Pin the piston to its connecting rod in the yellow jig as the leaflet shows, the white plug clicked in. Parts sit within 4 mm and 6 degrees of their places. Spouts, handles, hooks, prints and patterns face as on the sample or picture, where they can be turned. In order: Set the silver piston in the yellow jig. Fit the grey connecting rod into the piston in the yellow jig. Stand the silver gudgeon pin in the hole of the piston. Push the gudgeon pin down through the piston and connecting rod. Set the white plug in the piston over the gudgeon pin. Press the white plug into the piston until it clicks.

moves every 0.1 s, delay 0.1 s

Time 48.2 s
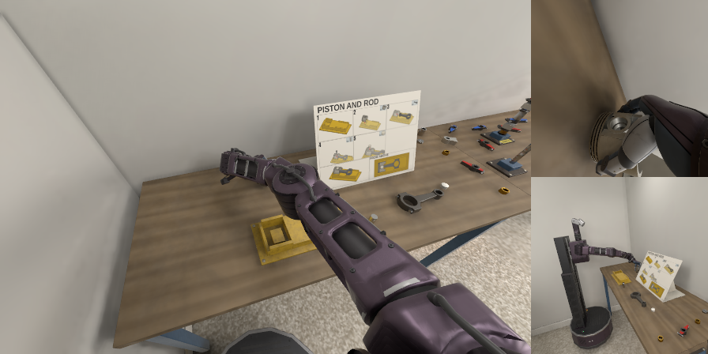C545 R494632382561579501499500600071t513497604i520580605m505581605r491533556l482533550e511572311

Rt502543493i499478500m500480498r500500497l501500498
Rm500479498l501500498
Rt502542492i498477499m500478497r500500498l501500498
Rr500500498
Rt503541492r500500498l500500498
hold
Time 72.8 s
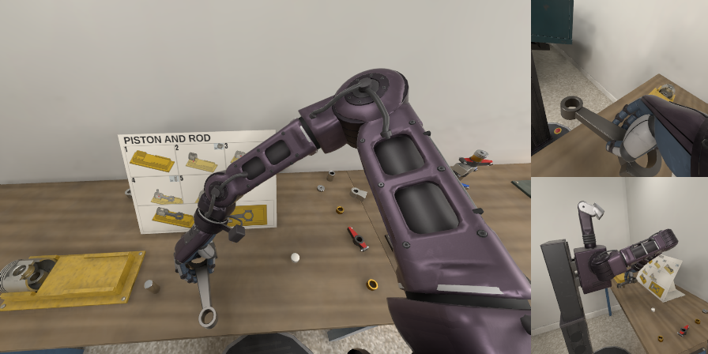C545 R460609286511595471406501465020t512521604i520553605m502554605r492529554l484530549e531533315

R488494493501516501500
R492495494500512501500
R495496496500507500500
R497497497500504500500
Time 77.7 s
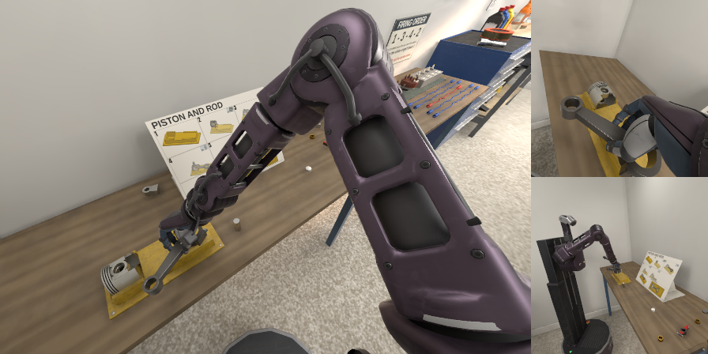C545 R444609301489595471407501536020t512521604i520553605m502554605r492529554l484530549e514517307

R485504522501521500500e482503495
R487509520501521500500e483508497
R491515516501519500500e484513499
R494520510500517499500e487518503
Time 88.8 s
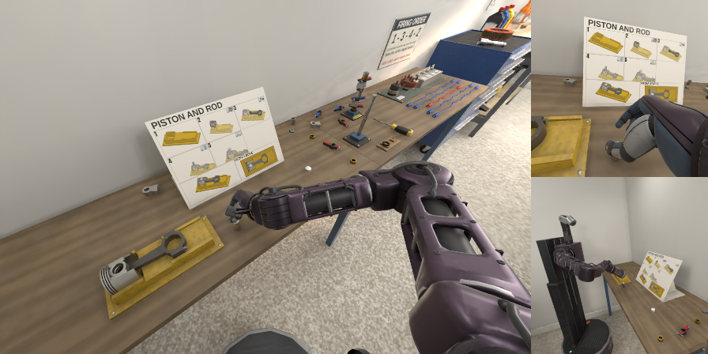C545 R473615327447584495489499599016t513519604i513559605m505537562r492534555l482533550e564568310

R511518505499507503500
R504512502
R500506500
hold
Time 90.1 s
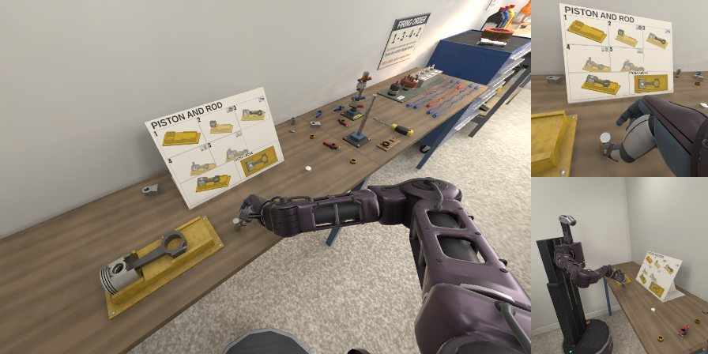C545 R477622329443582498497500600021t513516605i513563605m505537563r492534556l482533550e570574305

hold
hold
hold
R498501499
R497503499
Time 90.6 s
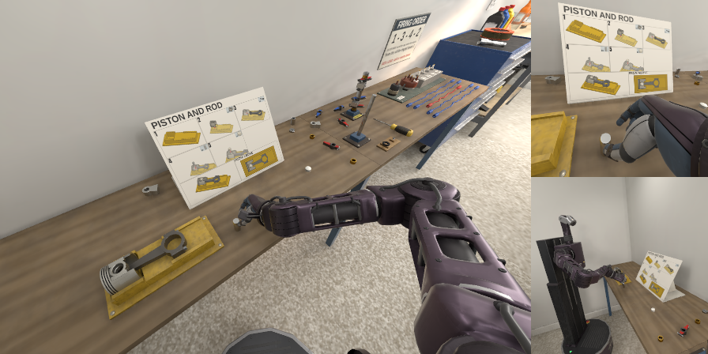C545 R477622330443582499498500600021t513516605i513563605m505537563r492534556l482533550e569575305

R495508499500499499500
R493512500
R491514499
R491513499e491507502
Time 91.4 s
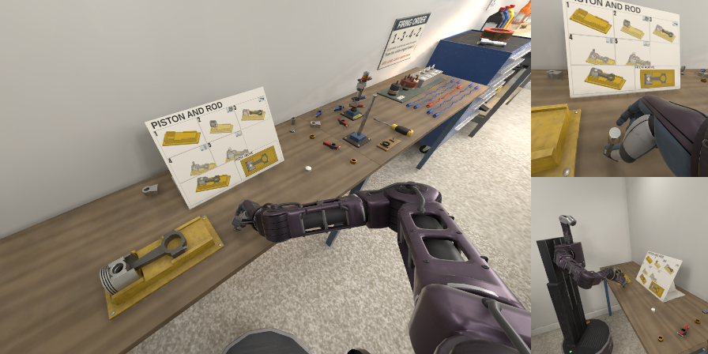C545 R473628330444583498497500600021t513516605i513563605m505537563r492534556l482533550e565578306

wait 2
Rt500507500i500495500
hold
Rt500507500i500495500
Rt500506500i500494500
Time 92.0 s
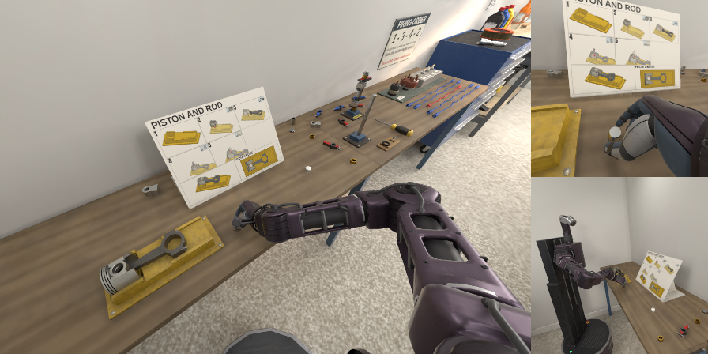C545 R473628330444583498497500600015t513520605i513559606m505537563r492534556l482533550e565579306

Rt500505500i500494500
Rt500506500i500494500
Rt500503499i500498499
Rt500508498i501494498m500500499r500500499l500500499
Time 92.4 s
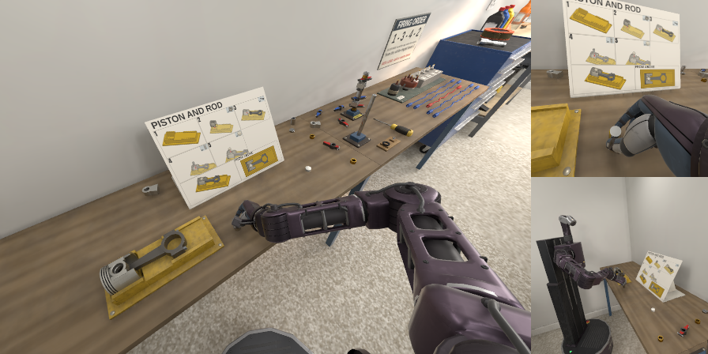C545 R473628330444583498497500600008t513525605i513554606m505537563r492534556l482533550e565579306

Rt501512496i502489496m500500497r500500497l501500498
hold
Rt501512496i501488496m500500497l501500498
Ri501489497m500500497r500500498l500500498
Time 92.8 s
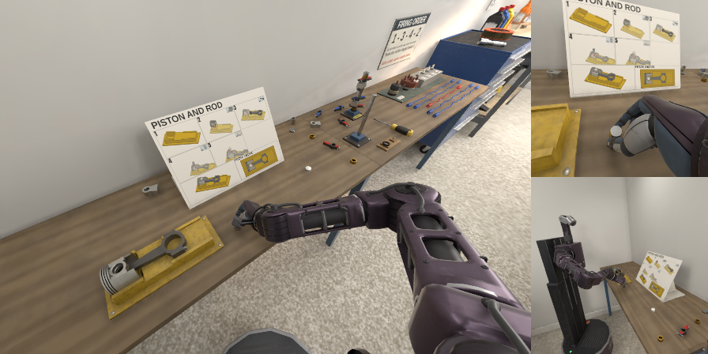C545 R473628330444583498497500600006t513526605i513554605m505537560r492534554l482533549e565579306

Rr500500498
Rm500500497r500500498l500500498
hold
R499499499t501511497m500500497r500500498l501501498
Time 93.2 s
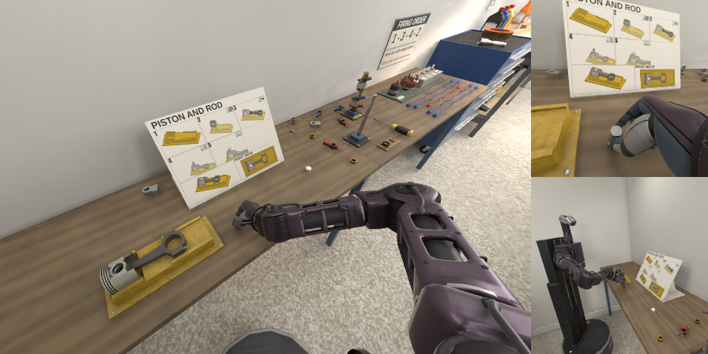C545 R473628330444583498497500600006t513527604i513554605m505537557r492533551l482533546e565579306

R499496499
R499491499
R496482498501499500500m500501498r500501498l500500498
R492474496501497500500
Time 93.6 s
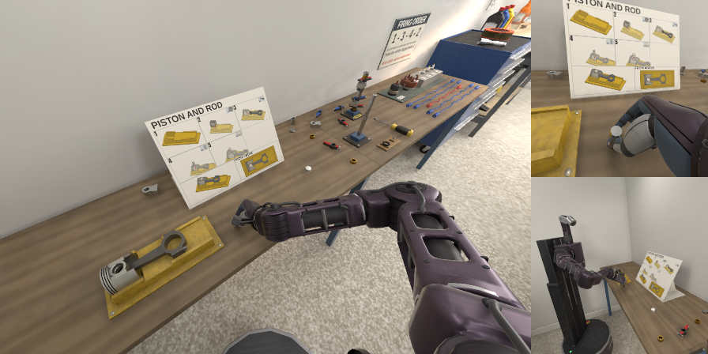C545 R473627329444583498497500600006t513526605i513554605m506537554r492533550l483534545e565578306

R484465491500494500500e491478511
R477461487500491500500e486473514
R468460483500489500500r499501499l500501500
R461465479500487500500
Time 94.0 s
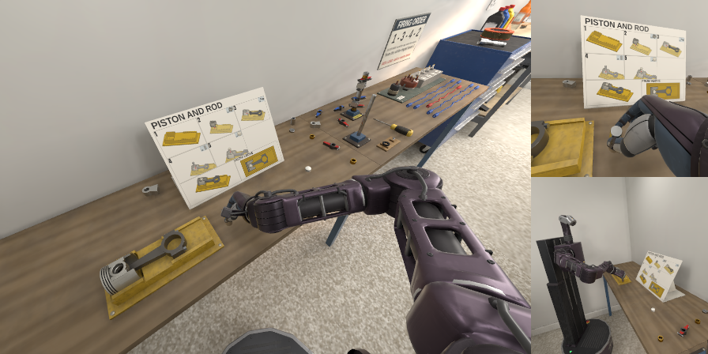C545 R467614326444583494489500599007t513526605i513554605m506538553r492534548l482534543e562571310

R456474476500486500500
R452483474500486500500e459490512
R450491473500486500500e454495509
R447496471500486500500e451497507
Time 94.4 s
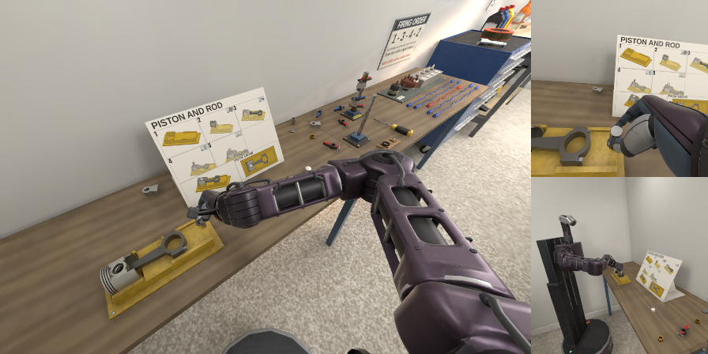C545 R450605317446583484471500596007t513526605i513554605m506538553r491535547l482535543e549566315

R446499470500486500500e449501503
R446499470500486500500e448499500
R446498470501486501500e449497497
R448497471501486501500
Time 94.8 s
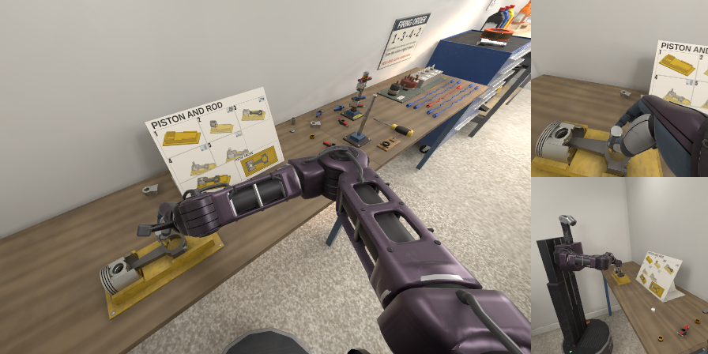C545 R431605306451583474454500589007t513526605i513554605m506538553r491535547l482535543e530565317

R450497472500487501500e455503491
R455498475500488500500e460516487
R465500480500490500500e469523486
R475503486500492500500
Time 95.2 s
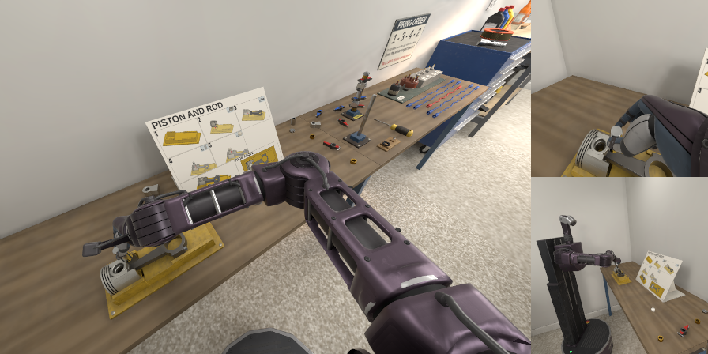C545 R413604296455583466440500580007t513526605i513554605m506538553r491535547l482535543e513566314

R487505492500495501500
R495506497
R499504499500499500500
hold
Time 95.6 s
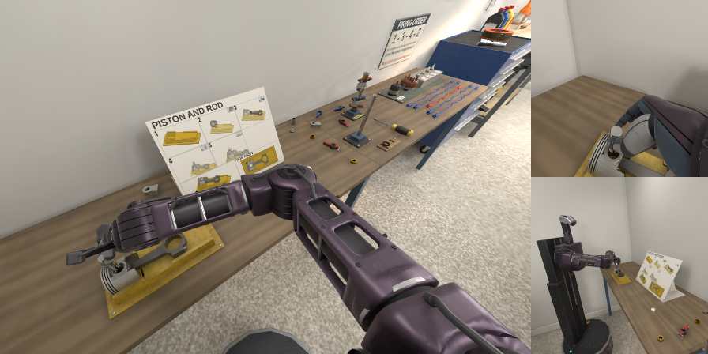C545 R408606293457583464435500576007t513526605i513554605m506538553r491535547l482535543e507571310

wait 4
R501500499
hold
R501500499
hold
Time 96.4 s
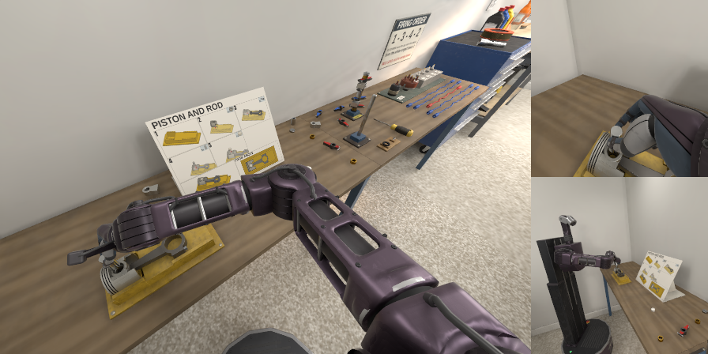C545 R408606293458583463435500576007t513526605i513554605m506538553r491535547l482535543e507571310

hold
R501500499501500501500
R501501499
R501503498502500501500
R501505497502500501500
R501506497
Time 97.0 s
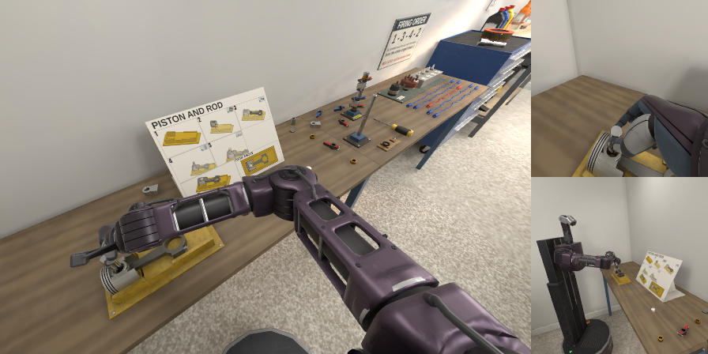C545 R408607293457583465435498576007t513526605i513554605m506538553r491535547l482535543e508572310

R501506499e502511497
R500505499e502513496
R500504500e501513496
R500502499
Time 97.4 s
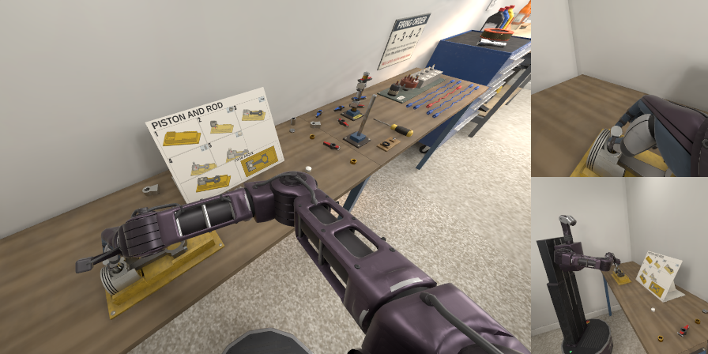C545 R409609292456583465435497576007t513526605i513554605m506538553r491535547l482535543e508575309

hold
hold
Rt501514496i502484495r500501500
Rt503525489i505474488m500500501r500501501l500500501
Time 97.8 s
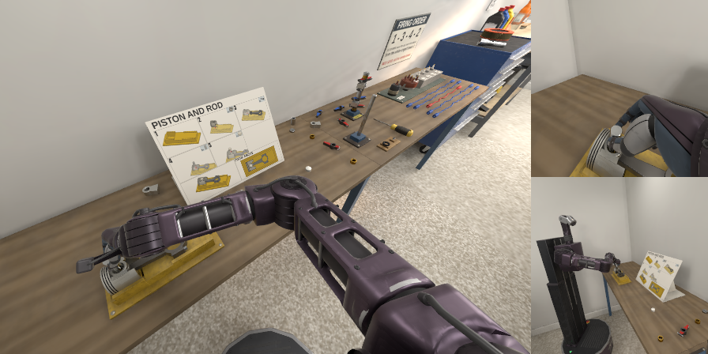C545 R408609292456583466435497576007t513527605i513554605m506538553r491535547l482535543e508577309

Rt505535481i508465480r500501500
R500501499t505536481
Rt504535481l500500499
R500502500i507465479m500500499r500500499
Ri508465479
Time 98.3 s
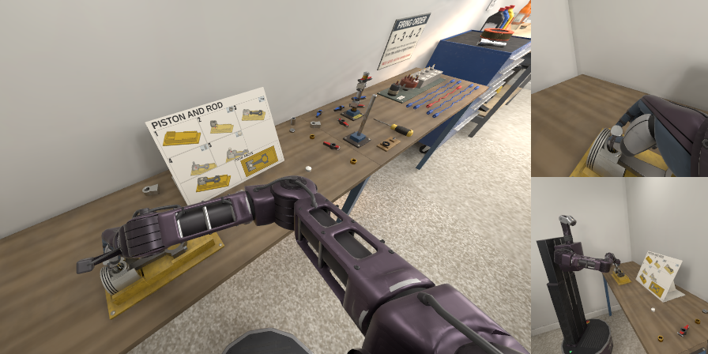C545 R408609292456583466435497576005t513528604i513553605m506538554r491536548l482535544e508577309

R500503500
R499505499
R499507499
R500509499
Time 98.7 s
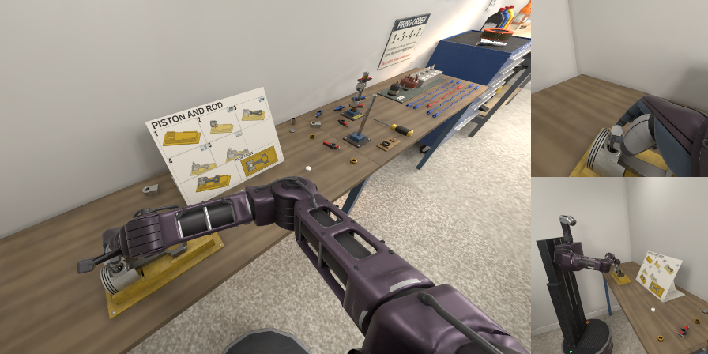C545 R408610293456583466435497576005t513528604i513553605m506538553r491536547l481535543e508577309

R500510500
R500512500
R500512500
R500512500
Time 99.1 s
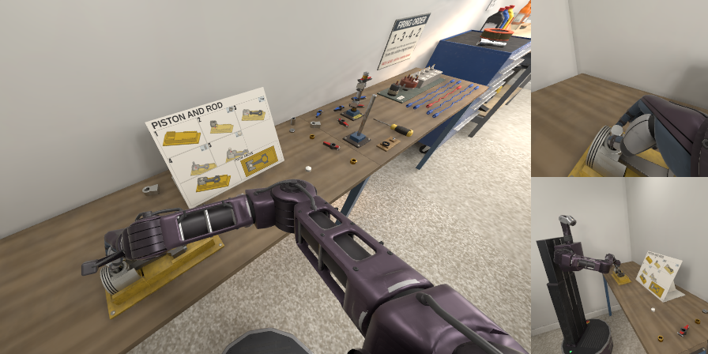C545 R408612292456583466435497576005t514528604i513553605m506538553r491536547l481535543e508579308

R500514500
R499511499
R500508499e501509496
Re501511495
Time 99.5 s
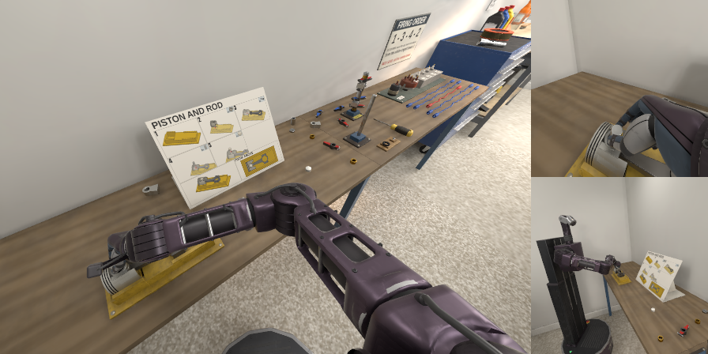C545 R408615293456583466435497576004t514528604i513553605m506538553r491536547l481535543e509581308

hold
hold
Rt502533482
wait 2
Rt501518493i504480492
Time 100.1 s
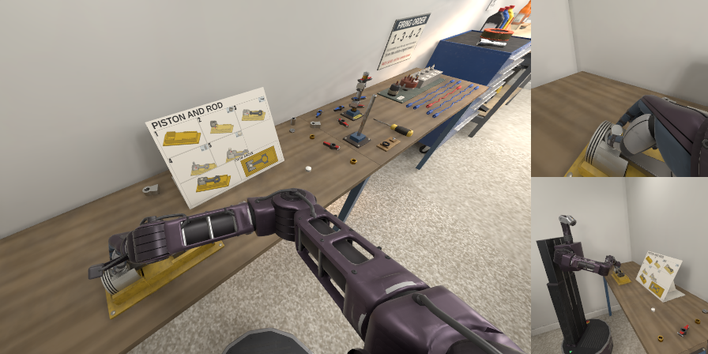C545 R408616293456583466435497576004t514528604i513553605m506538553r491536547l481535543e509583307

Rt501500500i500499500
R500501499t500498500i499502500
R499498499t499497500i498504500
R500494499501500499500t499489500i499510500m500499502r500500501l500500501
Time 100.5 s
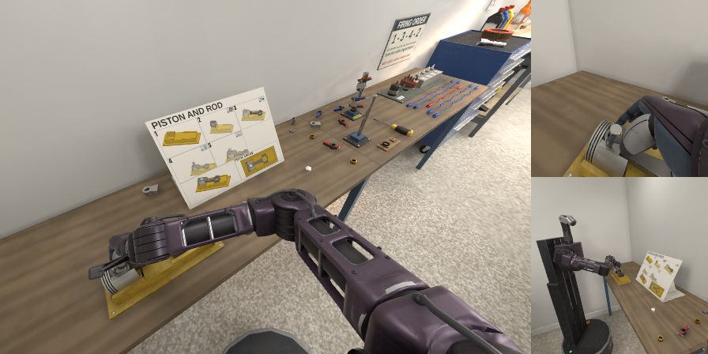C545 R408616292456583466435497576008t515526604i514556606m506538553r491536547l481535543e509584306

R500491499502500498500t499481499i499517499m500499506r500497503l501498502
R500487498503501496500t499486500i499510500m500498506r500498505l501499504
R500485497504502494500t499493500m500499506r500499503
R502486493505502492500m500500504r500500502l500500502
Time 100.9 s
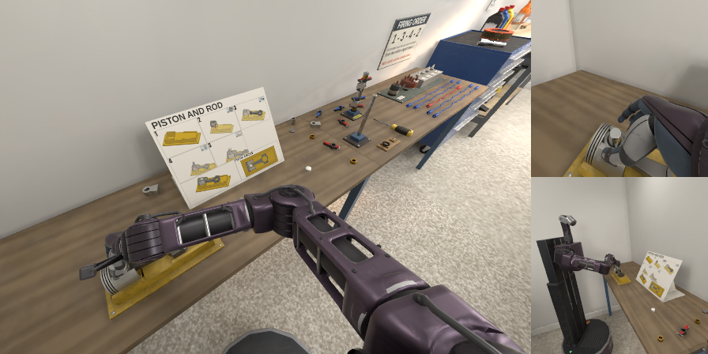C545 R409613292459585468435497576030t513510604i513570605m506536558r491534551l482533546e508581307

R505490490505502491500r500500502l500500501
R508496487505502492500m500501502l500500501
R509500486505502492500r500500502l500500501
R507504487504501494500r500500502l500500501
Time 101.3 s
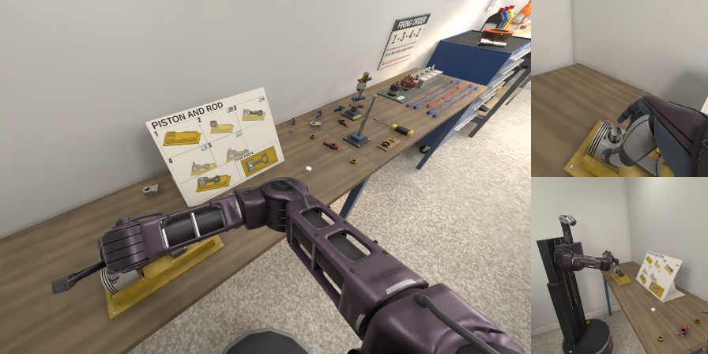C545 R411610289467591475437499578030t513510604i513569606m506536562r492534553l482533547e504576307

R504506491503501496500l500500501
R502509496r500500502l500500501
R501510498500500499500r500500501l500500501
R500511499
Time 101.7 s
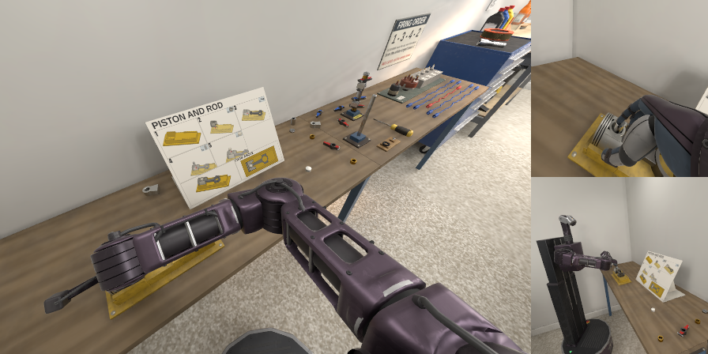C545 R413612286471593479438499579031t513510604i513569606m506537562r492534555l482533549e502576307

R499514500l501500501
R499514500
R500514499
R500514499i499499499
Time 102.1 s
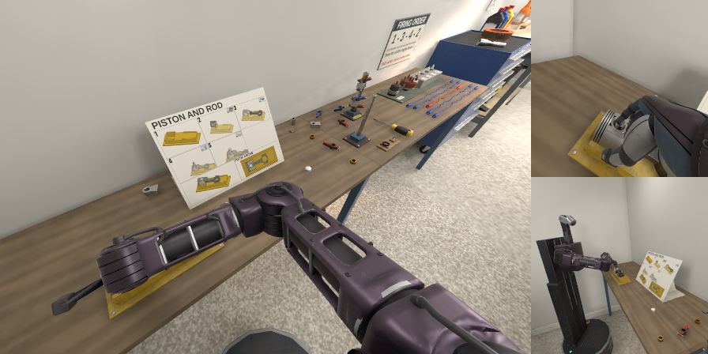C545 R412615286471593479438499579031t513510604i513569606m506537562r492534555l482533550e502578306

R500514499
R500514500i499497500
R500514500e502513495
R500512500e502514494
